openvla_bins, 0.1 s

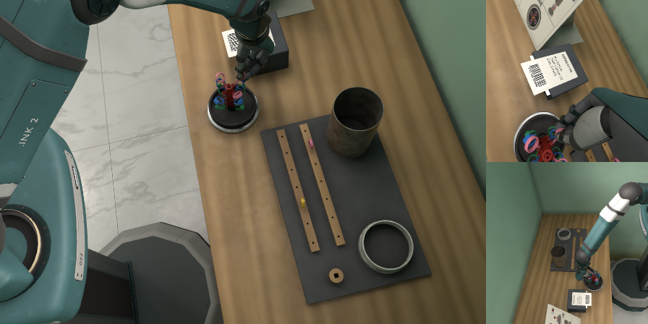R -1 -195 961, -38 61 70, 71 -29 64, 0, tips 14 41 124, 24 51 126, 6 54 125. Base. Camera 945, -8 -36 -93

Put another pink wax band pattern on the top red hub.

128 129 128 128 128 128 0 128 128 128 128 128 128 128 128 128 128 128 128
